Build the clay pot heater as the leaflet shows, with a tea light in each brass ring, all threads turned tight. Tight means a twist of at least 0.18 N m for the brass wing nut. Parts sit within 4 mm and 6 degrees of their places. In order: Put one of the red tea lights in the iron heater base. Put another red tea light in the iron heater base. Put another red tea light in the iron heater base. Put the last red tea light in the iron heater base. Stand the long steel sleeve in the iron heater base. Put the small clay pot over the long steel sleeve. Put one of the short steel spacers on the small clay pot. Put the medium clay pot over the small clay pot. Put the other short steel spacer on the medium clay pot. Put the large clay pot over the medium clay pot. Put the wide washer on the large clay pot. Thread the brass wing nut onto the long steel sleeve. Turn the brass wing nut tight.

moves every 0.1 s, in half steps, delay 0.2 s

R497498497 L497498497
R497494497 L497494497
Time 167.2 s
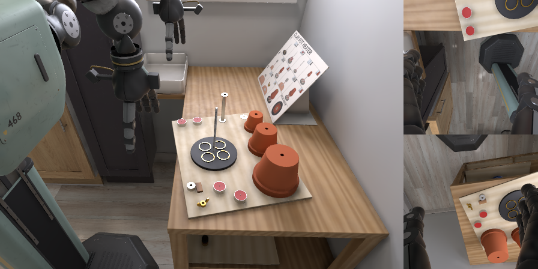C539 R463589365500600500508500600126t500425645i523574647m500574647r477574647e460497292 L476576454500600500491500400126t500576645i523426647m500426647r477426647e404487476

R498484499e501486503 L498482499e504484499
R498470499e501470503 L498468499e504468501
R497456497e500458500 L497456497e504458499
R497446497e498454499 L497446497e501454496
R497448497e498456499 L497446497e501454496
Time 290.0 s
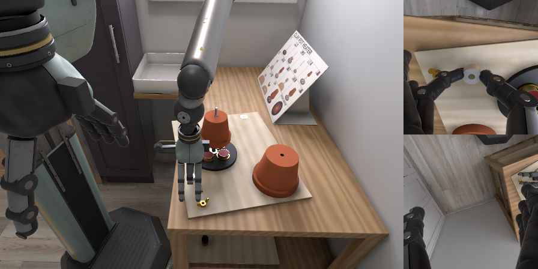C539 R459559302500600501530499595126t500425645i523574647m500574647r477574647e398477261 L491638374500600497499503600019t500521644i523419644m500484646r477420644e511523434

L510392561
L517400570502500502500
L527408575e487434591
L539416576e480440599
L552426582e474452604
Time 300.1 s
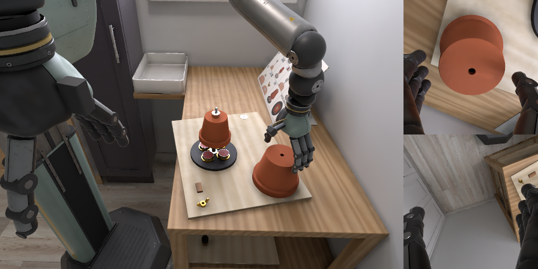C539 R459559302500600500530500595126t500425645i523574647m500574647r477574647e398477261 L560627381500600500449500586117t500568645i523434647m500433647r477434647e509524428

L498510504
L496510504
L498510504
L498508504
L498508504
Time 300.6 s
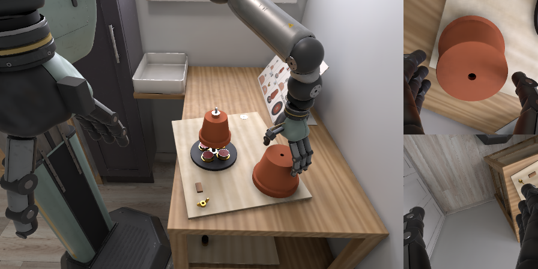C539 R459559302500600500530500595126t500425645i523574647m500574647r477574647e398477261 L560630381500600500449500586117t500568645i523434647m500433647r477434647e509526427

L498510502t500498500i500502500m500501500
L498510502t500495500i500505500m500505500r500504500
L498510502t500492500i500509500m500508500r500508500
L498508504t500490500i500510500m500510500r500510500
L496508504t500491500i500511500m500511500r500511500
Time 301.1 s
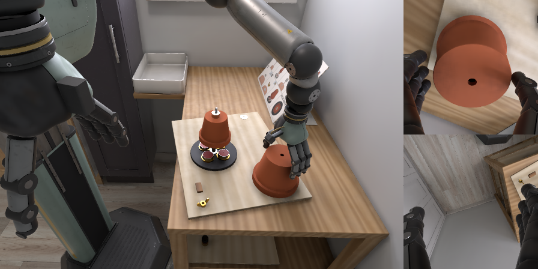C539 R459559302500600500530500595126t500425645i523574647m500574647r477574647e398477261 L560633381500600500449500586111t500565645i523437647m500437647r477436647e509528426

L498504502t500505500i500505500m500510500r500510500
Lt500506500i500505500m500499500r500504500
Lt500501500i500501500m500501500r500499500
Lt500486501i500506500m500506501r500504500
Lt500473501i500511500m500513501r500511500
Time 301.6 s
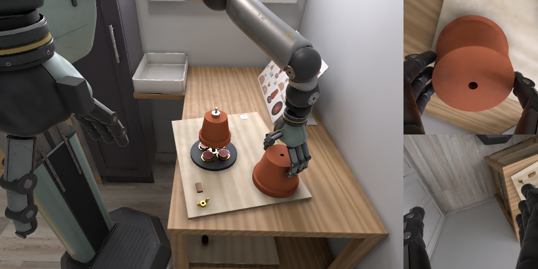C539 R459559302500600500530499595126t500425645i523574647m500574647r477574647e398477261 L560634380500600500449500586104t500566645i523448647m500443646r477448647e508529425

Lt500466500i500517500m500518501r500516500
Lm500519501
Lt500466498i500521499m500522500r500519499
L498488504i500520499
L496468504e502476504
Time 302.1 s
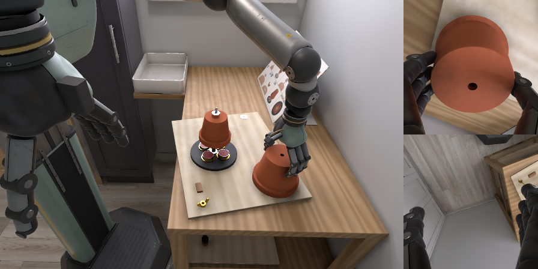C539 R459559302500600500530500595126t500425645i523574647m500574647r477574647e398477261 L560634381500600500449500586099t500561645i523449646m500444647r477449647e508529426

L495438506e505456515
L493408507e510438521
L487388513e507428533
L480374518e504424543
L471374525e499424548
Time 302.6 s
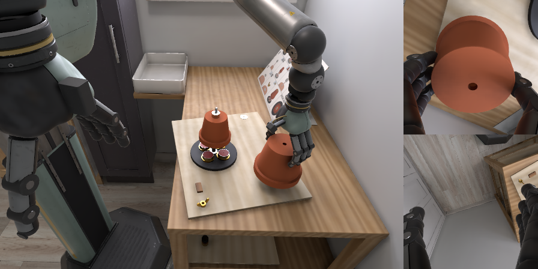C539 R459559302500600500530500595126t500425645i523574647m500574647r477574647e398477261 L559617382501600500449501586098t500561645i523450646m500445647r477449647e510516433

L463382530e495428552
L454388538e486418557
L443394547e480416562
L426406555e471416569
L412426560e470436577
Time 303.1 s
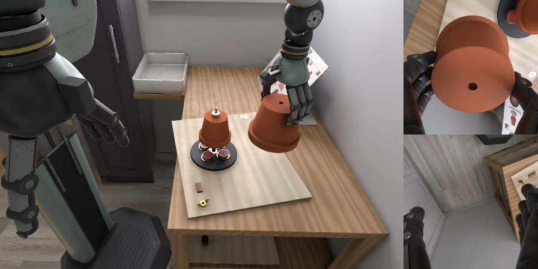C539 R459559302500600501530499595126t500425645i523574647m500574647r477574647e398477261 L549587390501600500450501586098t500561645i523450646m500445647r477449647e508494450

L403446563e470454581
L395466564e466460579
L396486558e469474569
L403500549e476492558
L424510535e486502541
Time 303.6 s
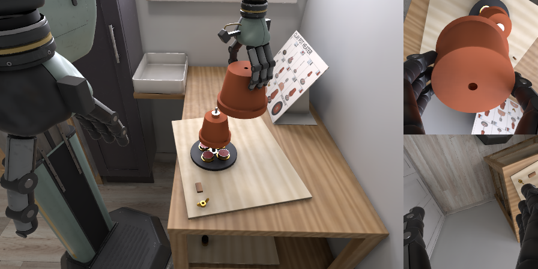C539 R459559303500600500530500595126t500425645i523574647m500574647r477574647e398477261 L523575406502600500450501586098t500561645i523450646m500445647r477449647e499481473

L447516523
L469512511i500518500m500520500r500517500
L485506505
hold
L498496502500500502500
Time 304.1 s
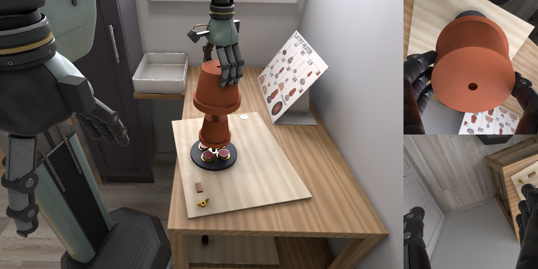C539 R459559303500600500530500595126t500425645i523574647m500574647r477574647e399477261 L511579411501600500450501586098t500561645i523450647m500445647r477449647e497482480

L496494502
hold
L498508500
L498534498
L498562498
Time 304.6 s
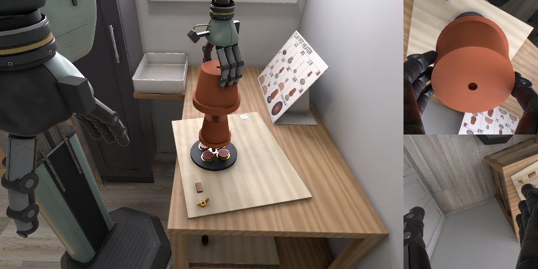C539 R459559303500600500530500595126t500425645i523574647m500574647r477574647e398477261 L511579411500600500450501586098t500561645i523449647m500445647r477449647e497483480

L498580500e524538480
L498584502
L498584502
L496568502
L496550502
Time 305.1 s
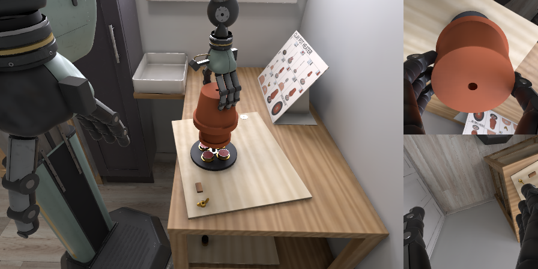C539 R459559302500600500530500595126t500425645i523574647m500574647r477574647e398477261 L511601410500600500449500586098t500561645i523449647m500445647r477449647e503494475

L496526502
L498506500
L498496500
hold
hold
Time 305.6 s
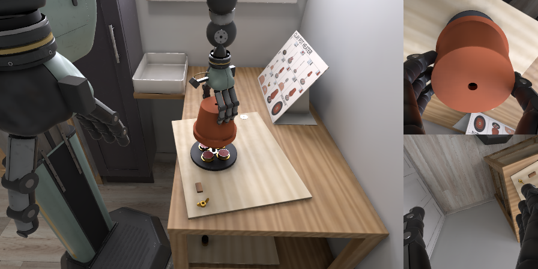C539 R459559303500600500530500595126t500425645i523574647m500574647r477574647e398477261 L511609410500600500449500586098t500561645i523449647m500445647r477449647e505499474

L498496502
L498498502
L498500502
L498502502t500465499i500519499r500518499
L498504500e503502492
L498506500e503500490
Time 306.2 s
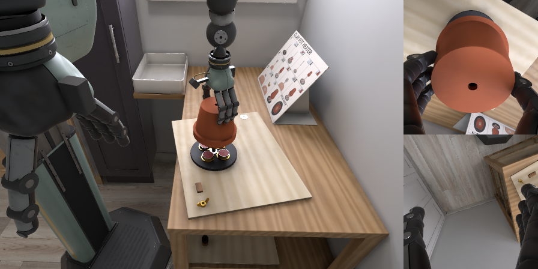C539 R459559303500600500530500595126t500425645i523574647m500574647r477574647e398477261 L511610410500600500449500586098t500561645i523449647m500445647r477449647e505500474

L498506502
L498504502
L498504502
L498504502
L498504502
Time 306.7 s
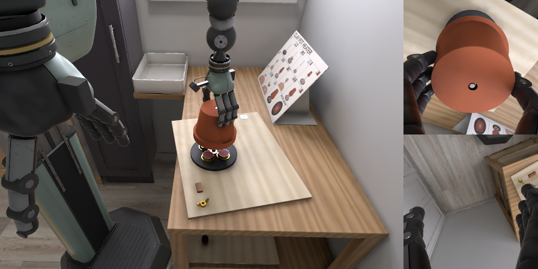C539 R459559303500600500530500595126t500425645i523574647m500574647r477574647e398477261 L511612410500600500449500586098t500561645i523450647m500445647r477449647e506501473

L498504500
L496506500
L496506502
L498502502e502514500
L498496502e500500496
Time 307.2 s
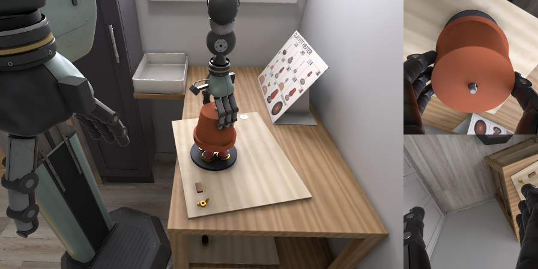C539 R459559303500600500530500595126t500425645i523574647m500574647r477574647e398477261 L511615410500600500449500586098t500561645i523450647m500445647r477449647e507502472

hold
hold
hold
hold
hold
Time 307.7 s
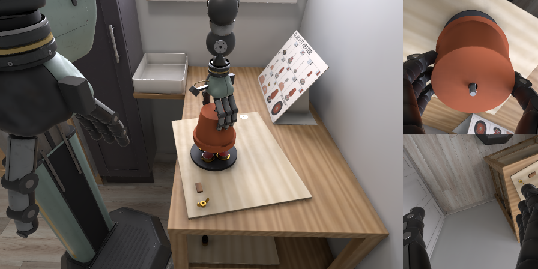C539 R459559303500600500530500595126t500425645i523574647m500574647r477574647e398477261 L511615410500600500449500586099t500561645i523450647m500445647r477449647e507502472

L498494502t500470500i500516499m500517500r500515500
L498496502t500487501i500507500m500507500r500506500
Lt500501500i500499500m500499500r500499500
hold
Li500499500m500499500r500499500
L498494502t500501500i500499500
L498476502t500502500i500498500m500498500r500498500
L498454502t500504500i500493500m500494500r500493500
L498440502t500505500i500489500m500491500r500489500
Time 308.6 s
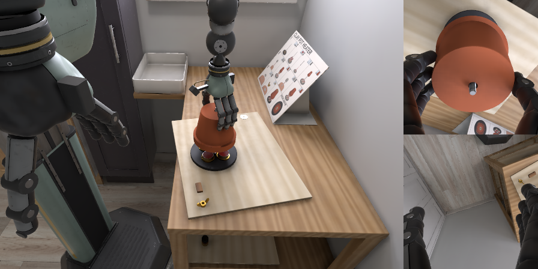C539 R459559302500600500530500595126t500425645i523574647m500574647r477574647e398477261 L511614410500600500449500586103t500564644i523448647m500443646r477447647e506501473

L498436502t500504500i500488500m500491500r500489500
L496460502m500495500
L498484502t500500501m500499500
hold
L500500500
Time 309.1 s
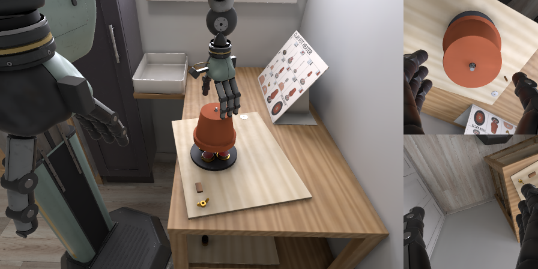C539 R459559303500600500530500595126t500425645i523574647m500574647r477574647e398477261 L511601410500600500449501586118t500569644i523434647m500433646r477435647e504495476

hold
hold
Li500498499r500497499
Lt500502500i500488497m500498500r500488497
Lt500505500i500477492m500495500r500479493
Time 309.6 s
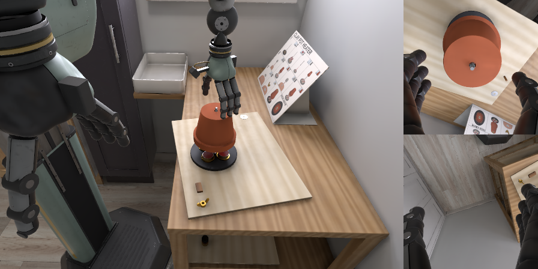C539 R459559302500600500530500595126t500425645i523574647m500574647r477574647e398477261 L511601410500600500449500586117t500568645i523434647m500433646r477434647e504495476

Lt500507500i500475489m500494500r500471487
Li500477487m500495500
Li500484489r500486491
Lr500491493
Li500495496
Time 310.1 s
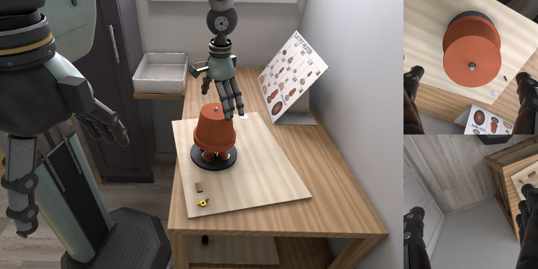C539 R459559302500600500530500595126t500425645i523574647m500574647r477574647e398477261 L511601410500600500449500586126t500575645i523404635m500426646r477404635e504495476

hold
L501492506t500496500m500504500
L507480513500498500500t500493500m500508500
L517482532t500490499m500510500e487488525
L531496555500496500500t500490499m500510500
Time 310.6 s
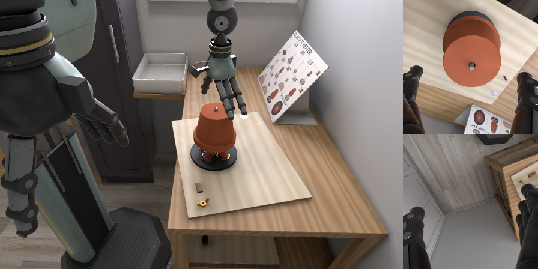C539 R459559302500600500530500595126t500425645i523574647m500574647r477574647e398477261 L512600411500600500449500586126t500573646i523397629m500429647r477397629e503494477

L545516577t500491499m500510500
L553534590500496500500t500492500m500511500e482544564
L555548592500496500500t500493500m500512500e482552561
L553556590500496498500t500494500m500512500e483560553
L551562590500496498500t500493500m500512497e484556545
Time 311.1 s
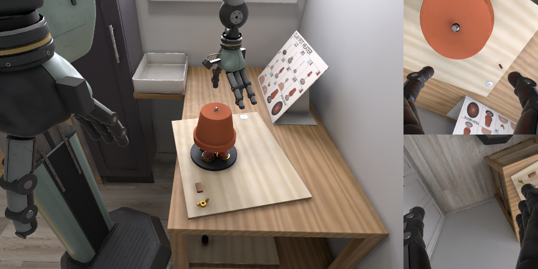C539 R459559303500600500530499595126t500425645i523574647m500574647r477574647e398477261 L523604429500600500446500584097t500560645i523397629m500445647r477397629e498501492

L548568585t500493500m500511493e487554533
L544574583500498498500t500492500m500511488e490556523
L543576577500496498500t500491499m500510487
L541580576t500491496m500510491e497552508
L537586570500498498500t500490492m500504495
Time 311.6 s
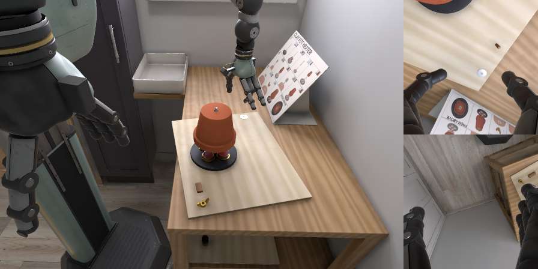C539 R459559303500600500530500595126t500425645i523574647m500574647r477574647e398477261 L536623452500600500444500583069t500551645i523397629m500464638r477397629e494515501

L530590559500498498500t500491490m500503499
L524584543500498498500t500490487m500503499
L513572527t500490490
L507556513t500492496m500503499
L502534502t500496503i500504503m500512496r500502502
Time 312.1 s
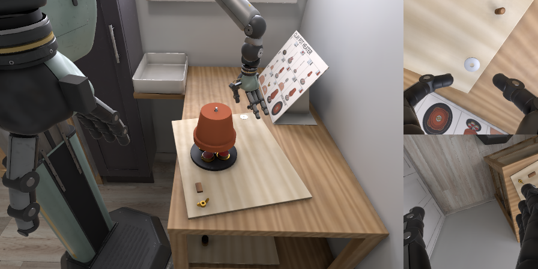C539 R459559303500600500530500595126t500425645i523574647m500574647r477574647e398477261 L545646468500600500442500581045t500535633i523397629m500472631r477397629e496528498

L498512500t500504501i500501500m500500501r500501500
Lt500501499i500499500m500498501
Lt500499497r500499499
hold
hold
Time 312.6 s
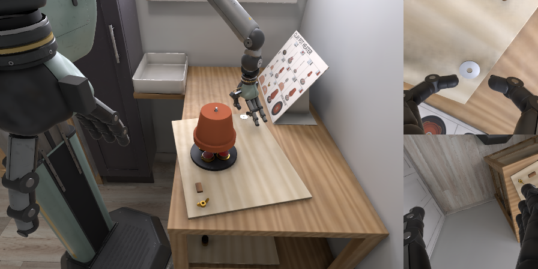C539 R459559303500600500530500595126t500425645i523574647m500574647r477574647e398477261 L546653469500600500442500581039t500532630i523398629m500475630r477401632e496531497

L498498498t500498500r500496496
L498498496r500497497
Lt500499500
Lr500497497
hold
hold
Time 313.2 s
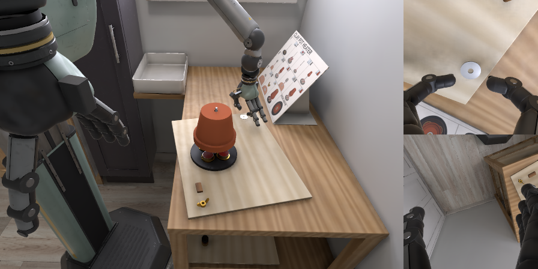C539 R459559303500600500530500595126t500425645i523574647m500574647r477574647e398477261 L546653469500600500442500581037t500529629i523397629m500474631r477400631e496531497

L500510500
L502522500
L502522500
L502516500500500500500
L498514500
L498512500
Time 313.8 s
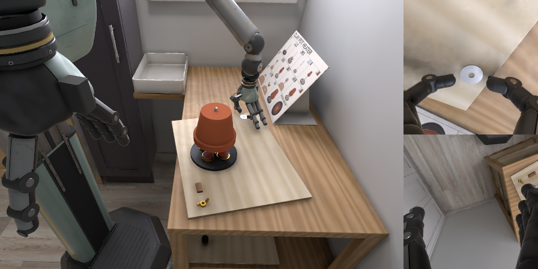C539 R459559303500600500530500595126t500425645i523574647m500574647r477574647e398477261 L547657469500600500442500581037t500529629i523397629m500474631r477400631e497534494

hold
Lr500498498
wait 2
Lr500497497
Lm500499500
L496500502r500496496
hold
Lr500496496
Lr500495495
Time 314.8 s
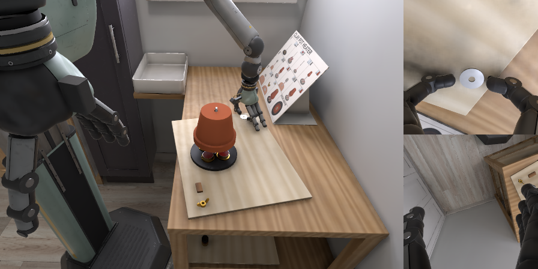C539 R459559303500600500530500595126t500425645i523574647m500574647r477574647e398477261 L546659469500600500442500581038t500529629i523397629m500473630r477399630e498535494

hold
Lt500498500m500501500r500497497
Lt500495500m500505500r500498498
Lt500491500m500508500
Lt500489500m500511500
Lt500500499i500501501m500501500r500499499
Lt500499499i500504504m500503498r500502501
Li500506505r500505504
Lt500498499i500506505m500504498r500506505
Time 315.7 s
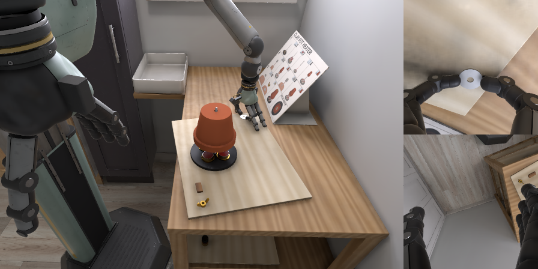C539 R459559303500600500530500595126t500425645i523574647m500574647r477574647e398477261 L546659469500600500442500581024t500522629i523398629m500480630r477399631e498535494

Lt500498499i500506505m500504499r500506505
Lt500497499i500506505
Li500506505r500505504
L496498504m500504499r500505504
L496484504
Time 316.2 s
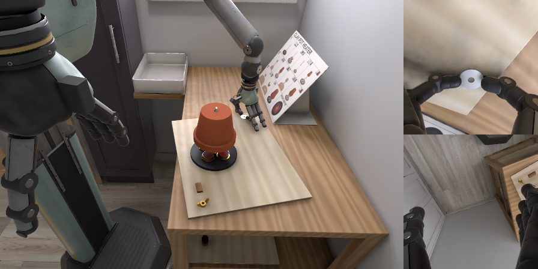C539 R459559303500600500530500595126t500425645i523574647m500574647r477574647e398477261 L547659469501600499442501582023t500522629i523403634m500481629r477403634e497534494

L496464502m500505499e502474502
L495434491
L490412483
L481398466
L471398451
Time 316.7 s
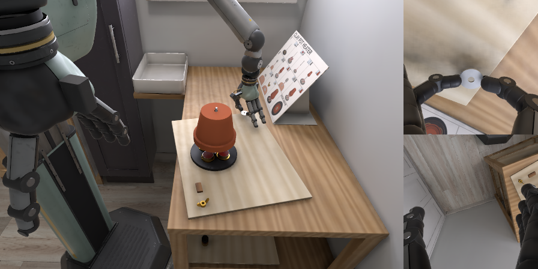C539 R459559303500600500530500595126t500425645i523574647m500574647r477574647e399477261 L546649468500600500442500581023t500522629i523408638m500481630r477408638e496527499

Re504500500 L464400436e497456506
L459410430e502460496
L454416421e510464485
L450422415
L449430410
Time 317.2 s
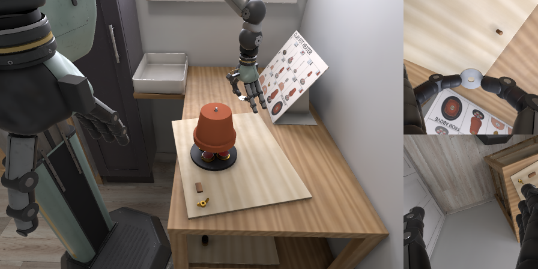C539 R459559303500600500530500595126t500425645i523574647m500574647r477574647e398477261 L538623453501600500442501582023t500522629i523408638m500481631r477408638e494516501

L447440410
L443444406e529466447
L441454406e533456431
L446470412e531466429
L453486425500500502500e526482438
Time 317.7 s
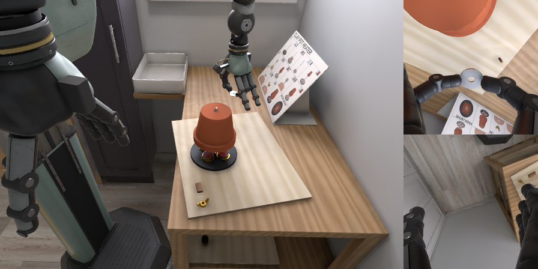C539 R459559303500600500530500595126t500425645i523574647m500574647r477574647e399477261 L524606428501600500442501582023t500522629i523408638m500481631r477408638e500507490

L465500448e521502452
L477510470e513506469
L487510487e508506483
Lt500496499m500506497
hold
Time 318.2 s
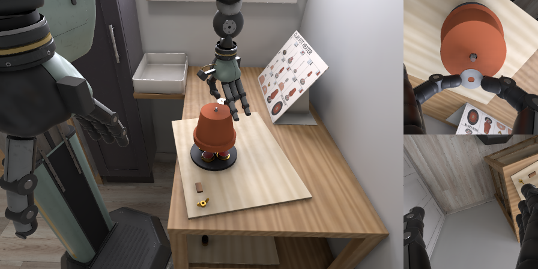C539 R459559302500600500530500595126t500425645i523574647m500574647r477574647e399477261 L515605412500600500442500582023t500522629i523408638m500481631r477408638e505505479

hold
hold
L494500499
L490502497
L488504497
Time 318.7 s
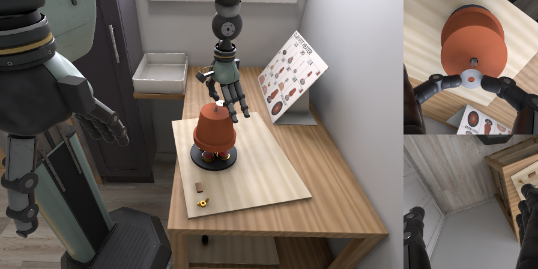C539 R459559303500600500530500595126t500425645i523574647m500574647r477574647e399477261 L514605412500600500442500582023t500522629i523408638m500481630r477408638e505505479

L488504497
L488502499498500498500
L490502499
L492504499
L492506499
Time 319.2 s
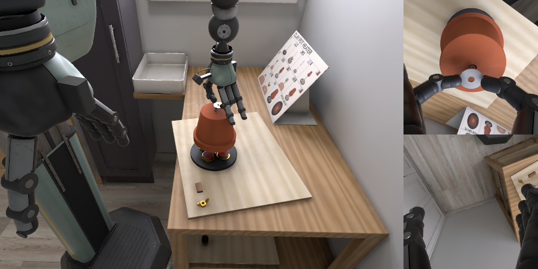C539 R459559302500600500530500595126t500425645i523574647m500574647r477574647e399477261 L512606411501600499442501582023t500522629i523408638m500481630r477408638e505506479

L494506499
L498508502
L498510502
L498510502
L498510502
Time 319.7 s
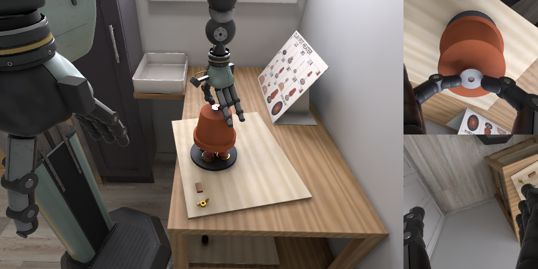C539 R459559302500600500530500595126t500425645i523574647m500574647r477574647e399477261 L511608411501600499442501582023t500522629i523408638m500481630r477408638e506508478

L498510502
L498510502
L498508500
L498498502
hold
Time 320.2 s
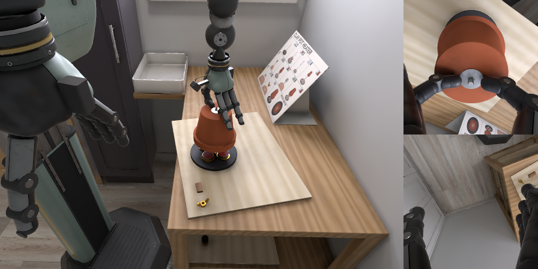C539 R459559303500600500530500595126t500425645i523574647m500574647r477574647e399477261 L511611411501600499442501582023t500522629i523408638m500481630r477408638e506509478

hold
hold
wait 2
Lt500497499m500505498
L498498500t500499499m500502499
Lt500501500m500499500
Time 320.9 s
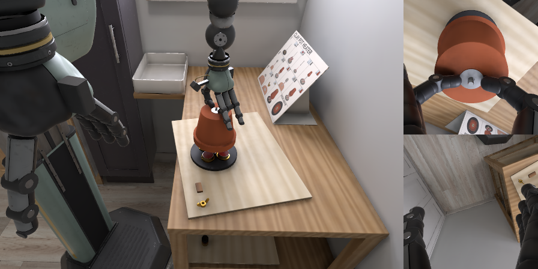C539 R459559303500600500530500595126t500425645i523574647m500574647r477574647e399477261 L511611411501600499442501582023t500522629i523408638m500481630r477408638e506509478

hold
L498498502t500501500m500498500
L498494502t500503500i500496497m500496500r500496497
L498482502t500507500i500494495m500493500r500494495
L498468502t500506500i500495496r500495496
L498460502i500496497r500496497
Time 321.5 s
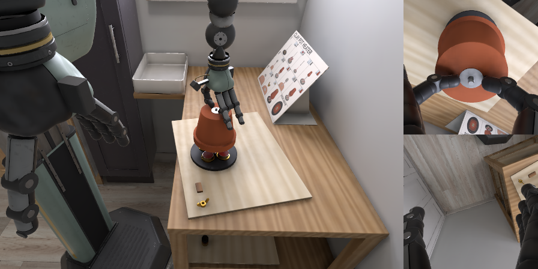C539 R459559303500600500530500595126t500425645i523574647m500574647r477574647e399477261 L511609411501600499442501582029t500524629i523406636m500477630r477406636e506508478

L498458502i500496496r500496496e494468501
L498472502e496474500
Li500496497r500496497e498486496
hold
Li500496497r500496497
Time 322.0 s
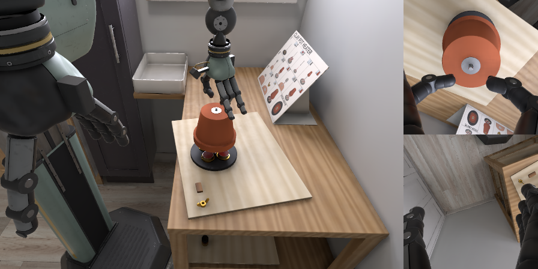C539 R459559303500600500530500595126t500425645i523574647m500574647r477574647e399477261 L511602411501600499442501582038t500529629i523404635m500473630r477405635e504502479

Li500496496r500496496
Lt500505506i500496496m500494506r500496496
Lt500517514i500496496m500480515r500496496
Lt500531517m500464517
Lt500537511m500461509
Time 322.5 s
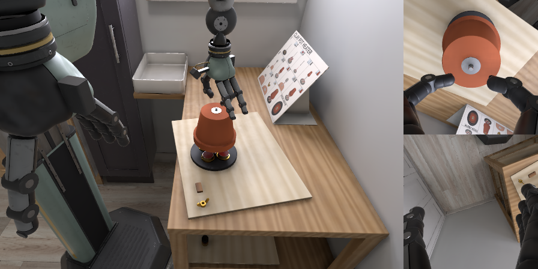C539 R459559303500600500530500595126t500425645i523574647m500574647r477574647e398477261 L511602411501600499442501582050t500534635i523399630m500466637r477399630e504502479

Lm500473502
Lt500520499m500487499
hold
hold
L495488493500510500500t500499499m500502500
L489480485500524500500t500495500m500506500
